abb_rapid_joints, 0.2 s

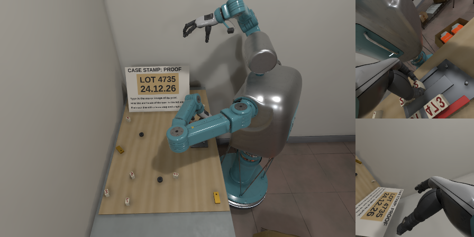R joints 150 3 -70 80 -99 94 -139, 444 66 523, 44 -12 -89, 76 58 30, 96, tips 15 -12 123, 21 106 124, 4 106 125. L joints 93 61 -90 138 106 -77 -70, 289 194 59, 14 9 -99, 80 58 17, 11, tips 15 -28 125, 16 -63 126, 6 -45 66. Torso joints 215. Base. Camera -25 899 925, 40 -57 -72, -82 -57 -1
T_ROB_R: MoveAbsJ [149.5,3.2,-69.8,79.9,-98.9,93.6,-139.5], vmax, fine, tool0;
T_ROB_R: g_MoveTo 96.0;
T_ROB_R: Set_thumb [15.0,-12.0,123.1];
T_ROB_R: Set_index [21.2,105.7,124.2];
T_ROB_R: Set_middle [4.0,106.3,125.3];
T_ROB_L: MoveAbsJ [92.7,60.9,-90.0,138.1,106.2,-77.0,-70.2], vmax, fine, tool0;
T_ROB_L: g_MoveTo 10.8;
T_ROB_L: Set_thumb [15.4,-28.1,124.6];
T_ROB_L: Set_index [15.6,-63.2,125.8];
T_ROB_L: Set_middle [6.4,-44.7,66.1];
Set_torso [214.8];
Set_base [0.0,0.0,0.0];

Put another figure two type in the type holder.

T_ROB_R: MoveAbsJ [149.5,3.1,-69.8,79.9,-99.0,93.6,-139.5], vmax, fine, tool0;
T_ROB_L: MoveAbsJ [91.5,61.9,-89.4,136.0,109.3,-76.6,-74.1], vmax, fine, tool0;
T_ROB_L: g_MoveTo 0.0;
T_ROB_L: Set_thumb [16.0,-33.3,123.1];
T_ROB_L: Set_index [16.4,-57.8,123.6];
T_ROB_L: Set_middle [6.4,-44.6,65.9];
